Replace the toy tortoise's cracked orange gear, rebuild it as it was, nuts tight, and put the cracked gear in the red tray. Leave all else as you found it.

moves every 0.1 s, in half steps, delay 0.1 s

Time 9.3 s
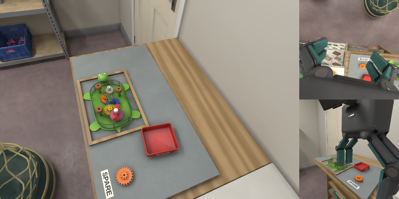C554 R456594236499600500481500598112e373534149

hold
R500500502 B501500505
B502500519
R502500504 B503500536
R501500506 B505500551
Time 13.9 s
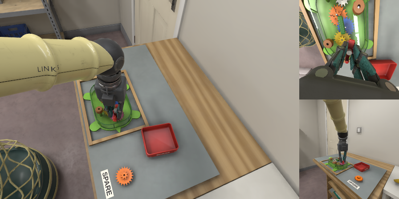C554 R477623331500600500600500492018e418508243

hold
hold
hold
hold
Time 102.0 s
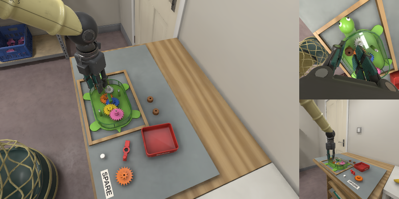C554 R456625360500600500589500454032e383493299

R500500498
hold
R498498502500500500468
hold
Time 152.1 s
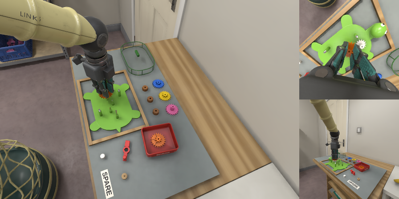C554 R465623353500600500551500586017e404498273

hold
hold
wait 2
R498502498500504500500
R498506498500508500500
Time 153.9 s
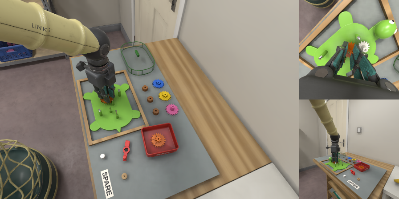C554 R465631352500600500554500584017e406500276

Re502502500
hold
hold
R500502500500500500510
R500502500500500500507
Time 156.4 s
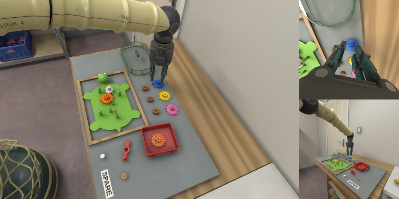C554 R516626377499600500599501486027e421532312

hold
hold
hold
hold
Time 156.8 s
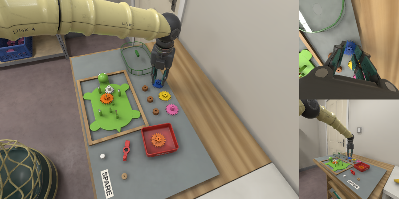C554 R517630378499600500597501477027e422535314

hold
hold
hold
R500512500
R500522500
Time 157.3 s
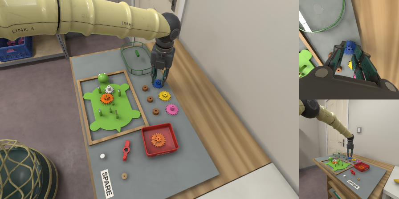C554 R517630378500600500597500477027e422534314

R500522500
R500512500
R498504500
hold
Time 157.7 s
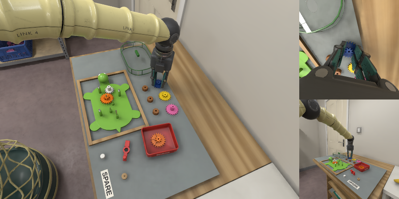C554 R517634378500600500597500477027e423536314

R500500500500498500486
R500500500
hold
hold
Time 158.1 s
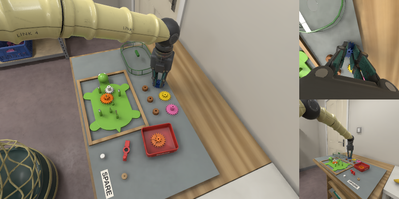C554 R517634378500600500598500478017e423536314

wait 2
R498480500
R496458498500502500500
R485438490500506498500
R470432481500508500500
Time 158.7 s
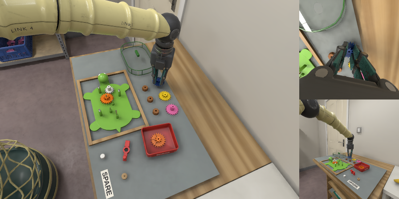C554 R516629377500600500597500477017e422534313

R445446465500510500500e455424469
R427468449500510500500e443414462
R415484442500512502500e437416464
R411492439498512502500e437424466
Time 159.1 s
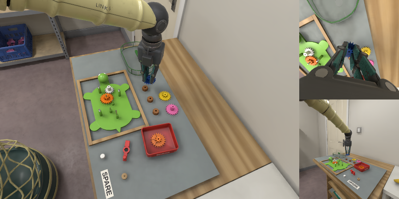C554 R504619368501600501595499470017e411518308

R411500439498512502500
R411500439500512502500
R411500441500512502500
R415502444498510502500e443450470
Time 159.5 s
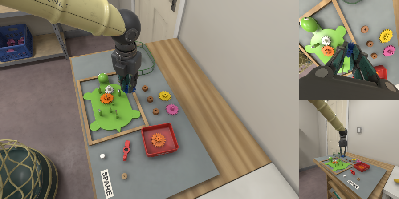C554 R484619355501600501592500461017e397502300

R434516455498510502500
R457528470500508502500
R479522488
R494508497
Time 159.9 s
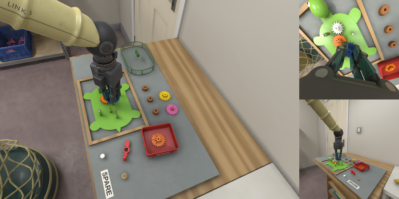C554 R472623346500600500589500455017e388494296

hold
hold
hold
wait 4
R500504502
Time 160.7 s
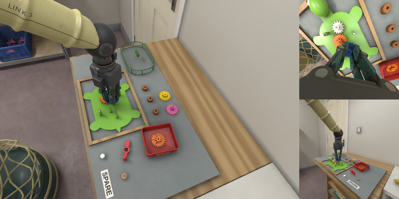C554 R472623346500600500589500455017e388494296

R500508502
R500510500
R498508500
R498508500
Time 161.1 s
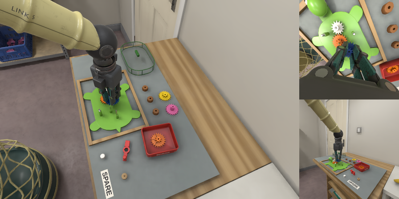C554 R472625346500600500589500455017e388495296

R500508500
hold
hold
hold
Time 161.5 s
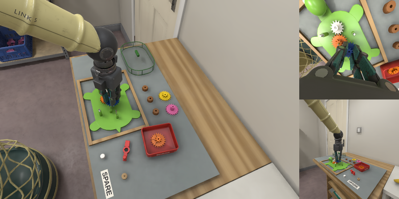C554 R472626346500600500589500455017e389495297

R500510500
R500520500
R500520500
R498514500
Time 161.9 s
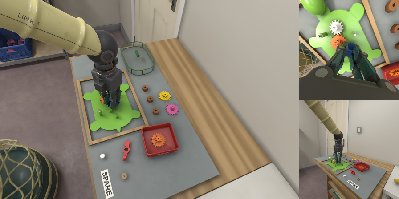C554 R472629346500600500589500455017e390496298

R498508500
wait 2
R500500500
R500500500500500500510
R500500500500500500507
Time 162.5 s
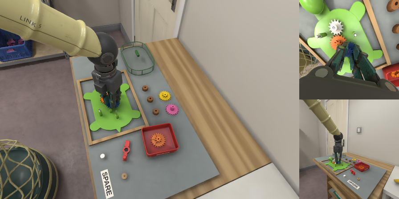C554 R472630346500600500589500455017e390497298

hold
hold
R500494502
R498472500
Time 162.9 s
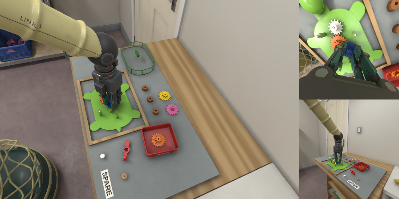C554 R472630346500600500589500455024e390497298

R502450500500498500500e486484483
R524450506500480500500e508494475
R549466515500460500500e539512472
R578488524500442500500e571534471
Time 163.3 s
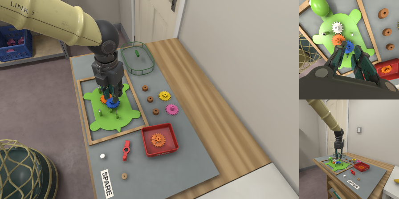C554 R475621347500600500593500465024e389495295

R596498527500432500503e591552475
R604500528498430500500e597564477
R606500528500430498500
R606502528500428498500
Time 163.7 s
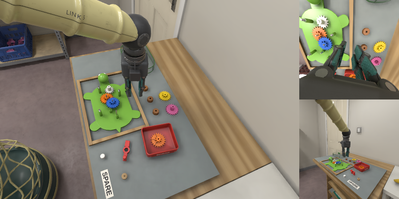C554 R496620353500600499599501514027e407505289

R604506528500428498500
R596520529500430498500
R584534526500434498500
R557544518500446498500
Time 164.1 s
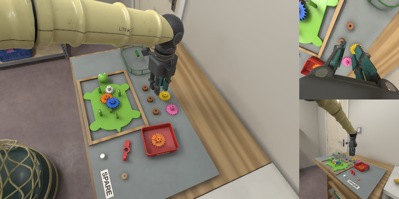C554 R517622359499600499578501563027e425523289

R527546509502460498500e535546495
R508528505502478498500e519522492
R500508502
hold
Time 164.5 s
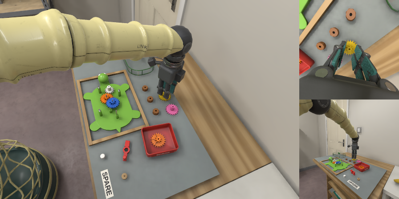C554 R524630361500600500560500580027e434535289

hold
R500500500500500500500
hold
hold
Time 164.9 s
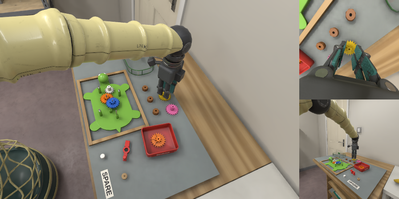C554 R523630361500600500560500580027e434534289

hold
R500512500
R500524500
R500524500
R500512500
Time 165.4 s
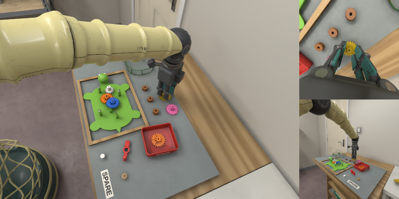C554 R523633361500600500560500580027e434535290

hold
hold
R500502500500500500486
hold
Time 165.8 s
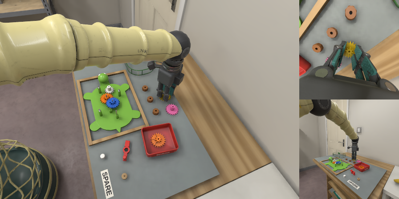C554 R523634361500600500560500580027e434536290

hold
hold
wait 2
R498480500
R496456500500502500500
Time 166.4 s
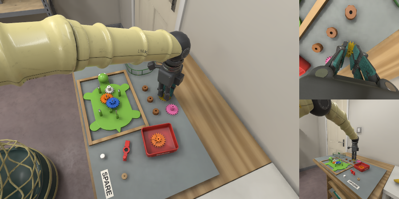C554 R524635361500600500560500580017e435536290

R484430494500510500500
R469418487500518500500
R436426474500524500500e451420465
R409444461500528502500e438406454
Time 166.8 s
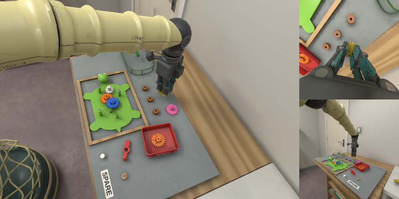C554 R520622359500600500566499576017e429528288

R394468454500530502500e428406453
R388486451498530502500e426414457
R386498449498528502500
R386500449500528502500
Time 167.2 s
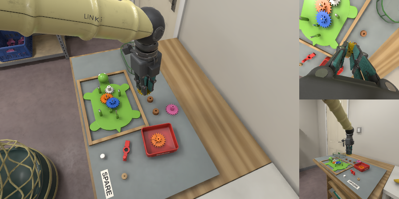C554 R499614350501600500580499559017e414507278

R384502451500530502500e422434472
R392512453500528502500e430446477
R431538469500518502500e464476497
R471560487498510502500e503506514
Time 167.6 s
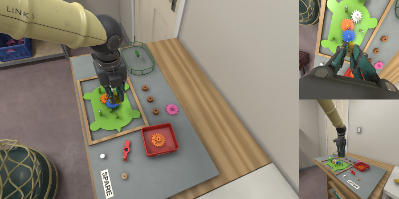C554 R474615339501600501591499541017e397493271

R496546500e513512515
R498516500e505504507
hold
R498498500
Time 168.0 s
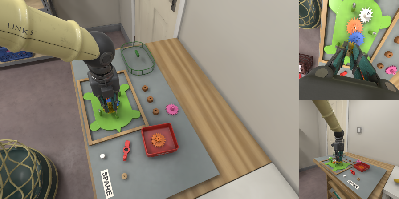C554 R471623337500600499593500537013e398493274

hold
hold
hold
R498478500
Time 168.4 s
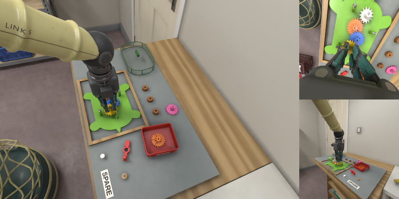C554 R471623337500600500593500537013e398493274

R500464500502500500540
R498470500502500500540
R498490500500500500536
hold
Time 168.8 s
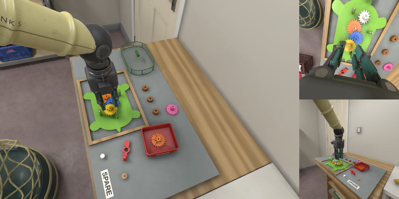C554 R470618337500600501593499537042e395492272

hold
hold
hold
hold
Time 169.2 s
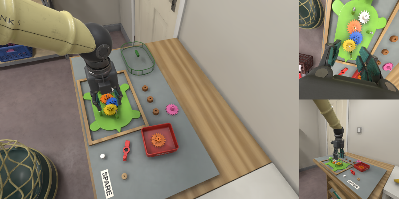C554 R471618337500600500593500537055e395492272

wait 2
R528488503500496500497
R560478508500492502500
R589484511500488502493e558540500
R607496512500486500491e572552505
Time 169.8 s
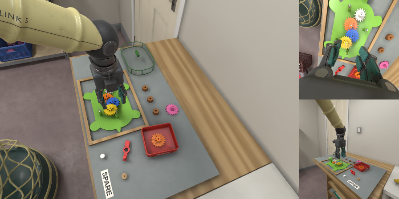C554 R477615338500600500592500539052e399494272

R615502515500486500500e575560513
R617502515500486498495e575566517
R617502515500486498500e570570521
R615504513500486498496e570576525
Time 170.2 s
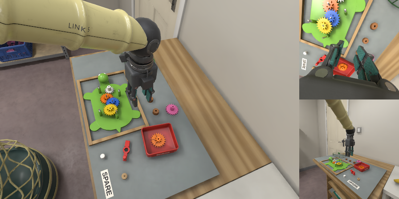C554 R501615341499600500587501549038e415507274

R611520513500486498500e570584529
R601540514500486498497e565588530
R569556511500488498500e550572523
R536560505500492498500e531548513
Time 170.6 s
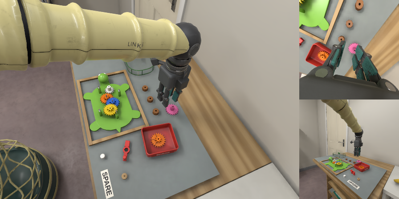C554 R525619344499600500582501558031e430525280

R512538503500494496500
hold
R498498502
hold
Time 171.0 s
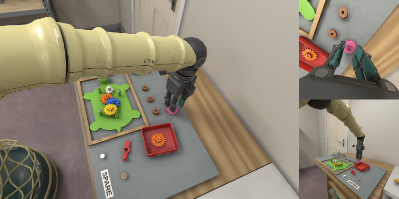C554 R530628344500600500579500562031e434532282

hold
hold
hold
R500510500
R500522500
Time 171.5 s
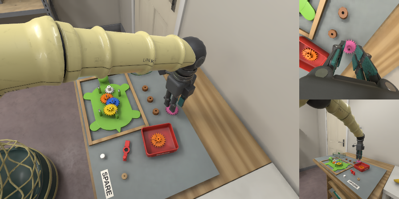C554 R530628344500600500579500562031e434531282

R500528502
R500524502
R500518500
R500512500
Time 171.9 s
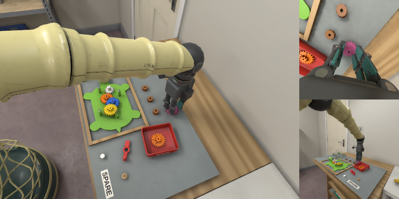C554 R530633345500600500579500562031e435533282

hold
hold
R498498500500500500476
hold
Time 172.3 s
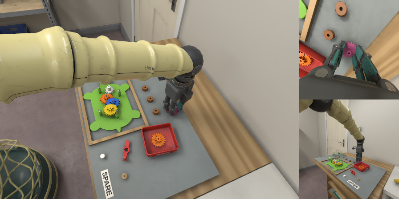C554 R530634345500600500579500562031e436534283

hold
hold
hold
hold
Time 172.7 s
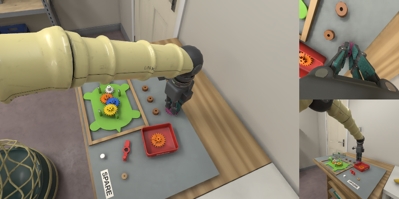C554 R530634344500600500579500562011e436534283

R500480500
R498458500500500500492
R488434499500502500500
R472422495500504500500e472454481
